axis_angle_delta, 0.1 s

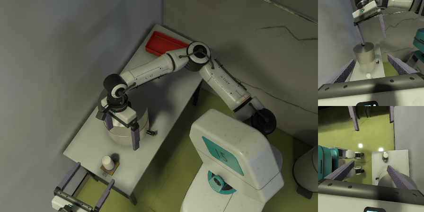R 448 7 409, -19 29 -94, 96 -16 -24, 128. L 458 176 401, 8 -92 -37, -100 -9 -1, 128. Base. Camera 117 281 1696, 20 -32 -93, -86 -51 -1

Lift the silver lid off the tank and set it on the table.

right position: 0.3 -0.3 -0.1
left position: 0.3 -0.2 -0.1; rotation: 0.32 0.89 -0.34 0.2
base: 2.7 -0.1 -4.3
